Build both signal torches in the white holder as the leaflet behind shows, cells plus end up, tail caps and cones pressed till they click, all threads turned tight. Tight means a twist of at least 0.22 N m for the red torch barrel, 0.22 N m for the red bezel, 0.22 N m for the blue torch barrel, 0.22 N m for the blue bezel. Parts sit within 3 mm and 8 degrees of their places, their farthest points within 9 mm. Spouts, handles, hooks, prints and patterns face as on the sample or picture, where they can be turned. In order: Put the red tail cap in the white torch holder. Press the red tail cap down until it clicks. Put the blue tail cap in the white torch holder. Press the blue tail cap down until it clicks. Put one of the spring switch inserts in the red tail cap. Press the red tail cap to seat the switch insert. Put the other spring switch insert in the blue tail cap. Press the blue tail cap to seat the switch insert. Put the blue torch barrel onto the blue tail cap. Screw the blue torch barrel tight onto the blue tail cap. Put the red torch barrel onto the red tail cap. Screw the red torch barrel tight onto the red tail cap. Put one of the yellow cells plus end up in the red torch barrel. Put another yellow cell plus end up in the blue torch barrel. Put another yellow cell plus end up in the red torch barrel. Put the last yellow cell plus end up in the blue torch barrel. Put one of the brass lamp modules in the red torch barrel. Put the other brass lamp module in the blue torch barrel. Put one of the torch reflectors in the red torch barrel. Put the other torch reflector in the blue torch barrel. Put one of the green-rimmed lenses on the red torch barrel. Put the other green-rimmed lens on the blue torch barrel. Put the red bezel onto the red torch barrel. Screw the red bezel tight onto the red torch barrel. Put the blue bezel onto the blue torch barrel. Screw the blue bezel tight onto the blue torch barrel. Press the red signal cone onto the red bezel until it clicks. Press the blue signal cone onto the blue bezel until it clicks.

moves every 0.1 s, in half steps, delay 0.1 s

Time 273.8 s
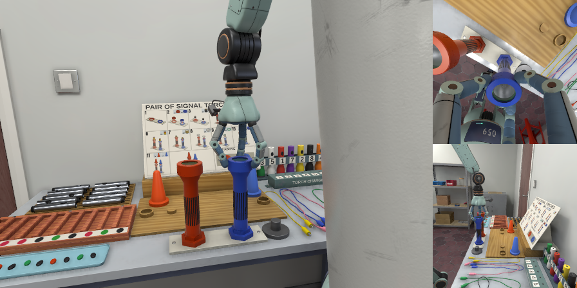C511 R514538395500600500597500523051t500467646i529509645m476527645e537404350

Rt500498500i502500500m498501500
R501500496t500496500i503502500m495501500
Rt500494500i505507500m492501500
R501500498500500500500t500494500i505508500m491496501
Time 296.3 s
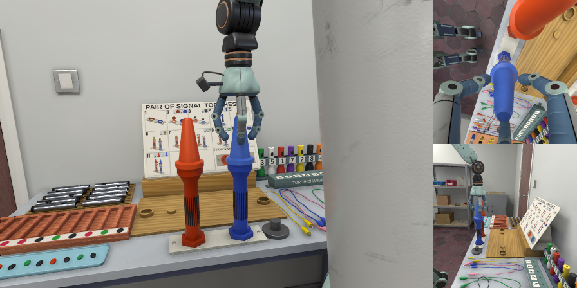C511 R514521395500600500496500600053t500466646i530517646m470517646e543398339

R500426500
R500428500
R500438500
R500454500
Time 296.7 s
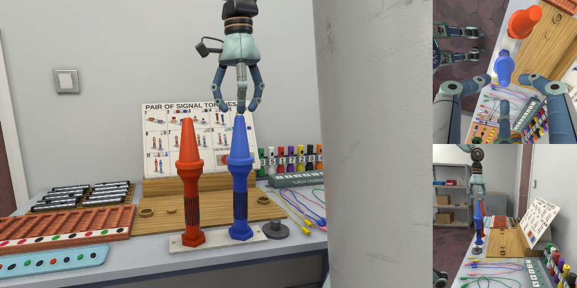C511 R515504395500600500496500600053t500466646i530517646m470517646e548395330

R500474500
hold
hold
hold
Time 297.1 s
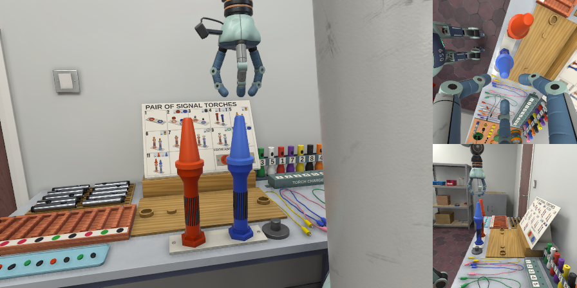C511 R515498395500600500496500600053t500466646i530517646m470517646e549394327

hold
hold
hold
hold
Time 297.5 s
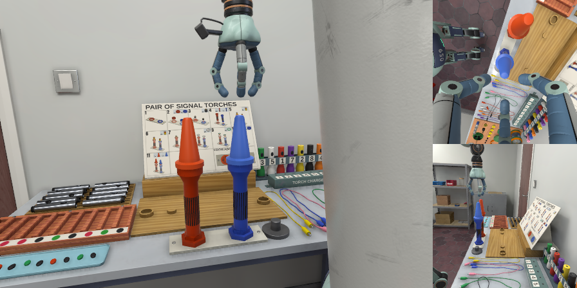C511 R515498395500600500496500600053t500466646i530517646m470517646e549394327

hold
hold
hold
hold
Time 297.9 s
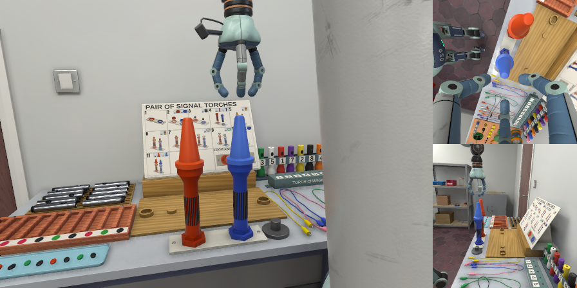C511 R515498395500600500496500600053t500466646i530517646m470517646e549394327

done
